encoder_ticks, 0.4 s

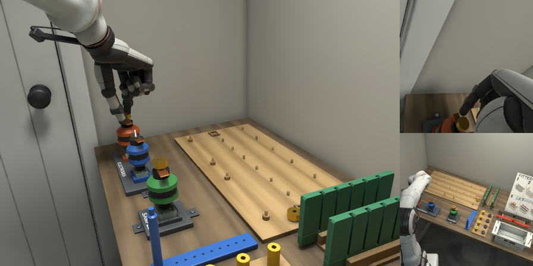R joints 4 -6 124 28 37 -66, 564 59 985, 4 3 -100, 90 43 4, 14, tips 14 42 177, 29 92 178, 9 63 103, -14 59 92, -30 57 83. Torso joints 453. Camera 155 -610 1228, 65 66 -38, 69 -72 -5
2092,1983,3458,2368,2468,1298,14,14,42,177,29,92,178,9,63,103,-14,59,92,-30,57,83,453

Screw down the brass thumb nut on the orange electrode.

2092,1983,3458,2367,2468,1298,0,7,59,176,36,76,176,9,63,103,-14,59,91,-30,57,83,453
